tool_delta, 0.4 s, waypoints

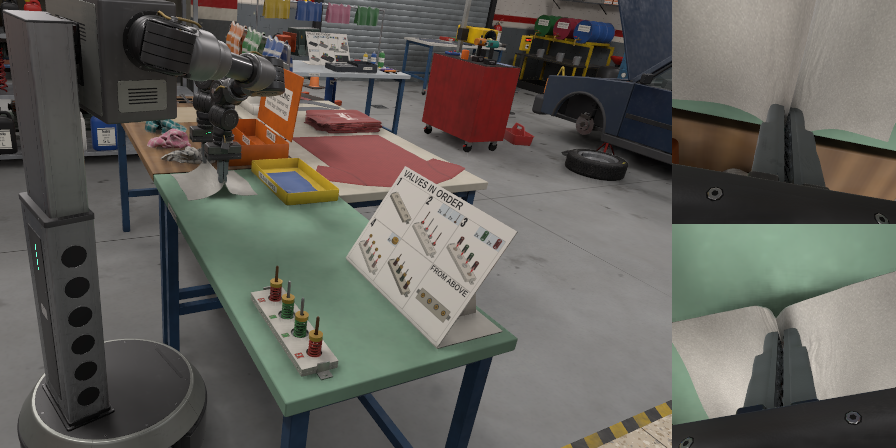R -311 636 1692, 0 100 0, -89 0 -46, 2. L -404 636 1870, 0 100 0, -89 0 -46, 3. Base. Camera 697, 4 41 91, 99 -11 0

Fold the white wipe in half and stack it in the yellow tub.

R500500455500500500498 L499500455500500500501 B500500500
